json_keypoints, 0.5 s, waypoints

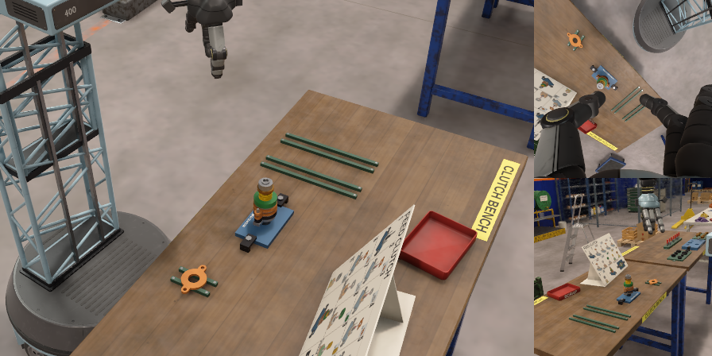R 557 -2 425, -1 0 -100, -76 65 1, 59, tips 0 -42 176, 30 123 158, 0 39 178, -30 123 158. Base. Camera 1437 -1074 1256, -43 63 -65, 82 57 1
{"arm": {"points": [557.9, -2.8, 545.2, 586.6, -28.0, 424.8, 527.2, 23.3, 425.5], "thumb": [0.0, -42.4, 175.8], "index": [30.3, 123.3, 158.3], "middle": [0.0, 39.4, 178.0], "ring": [-30.3, 123.4, 158.3]}, "base": [0.0, 0.0, 0.000]}

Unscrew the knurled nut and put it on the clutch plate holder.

{"arm": {"points": [557.7, -3.2, 545.1, 586.3, -28.1, 424.8, 527.2, 22.7, 425.5], "thumb": [0.0, -42.2, 176.0], "index": [30.3, 124.9, 157.6], "middle": [0.0, 39.2, 178.0], "ring": [-30.3, 124.9, 157.5]}, "base": [24.7, 0.0, 0.000]}
